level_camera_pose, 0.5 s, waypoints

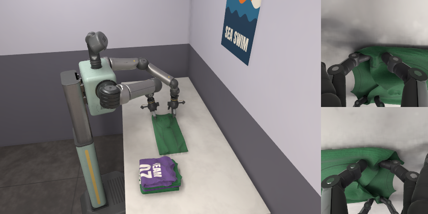R -62 1121 1595, 16 99 3, -15 0 99, 19, tips 0 -22 143, 23 93 138, 0 15 143, -23 95 135. L 93 1120 1616, -4 100 -1, 15 -1 -99, 18, tips 0 21 143, 23 -95 135, 0 -15 143, -23 -95 135. Base. Camera 1939, -1 54 84, 100 1 0
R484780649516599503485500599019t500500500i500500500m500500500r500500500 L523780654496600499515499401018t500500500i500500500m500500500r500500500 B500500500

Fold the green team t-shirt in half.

R485781647516599503485499599002t500510500i500493504m500491499r500486508 L523781653496600499515500401002t500492500i500514508m500507500r500514508
